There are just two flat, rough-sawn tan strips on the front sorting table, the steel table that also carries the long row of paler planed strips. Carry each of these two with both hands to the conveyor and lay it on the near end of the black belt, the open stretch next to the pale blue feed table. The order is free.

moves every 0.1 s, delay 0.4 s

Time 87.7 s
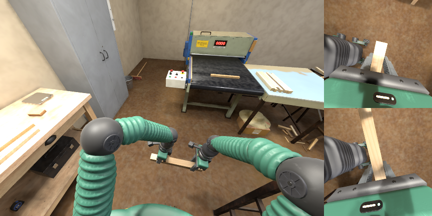C542 R545681320479598504521500598035e564558262 L496681330480598504521500598036e464562289 E512542

hold
hold
hold
hold
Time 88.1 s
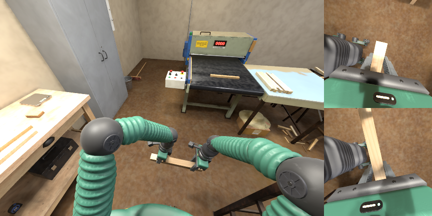C542 R545681320479598504521500598035e564558263 L496681331480598504521500598036e465562290 E512542

B501500500
B505500499
L500498499 B510500498
B515499496
L500499501 B521499495
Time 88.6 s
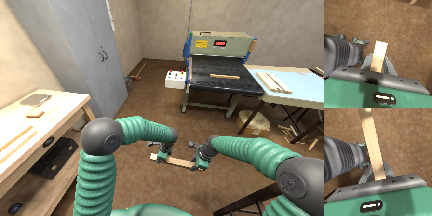C542 R545681320479598504521500598035e564558263 L496681331480598504521500598036e464562290 E512542

B526499494
B531499492
B537499491
B541498491
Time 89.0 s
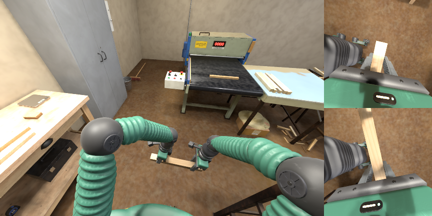C542 R545681321479598505521500598035e565558264 L496681331480598505521500598036e465562291 E512542

B545498489
B550498488
B554498487
B557497487
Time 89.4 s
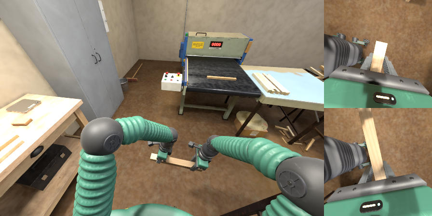C542 R545681321479598504521500598035e565558266 L496681331480598505521500598036e465562293 E512542

B560497486
B563497485
B565497484
B567497484
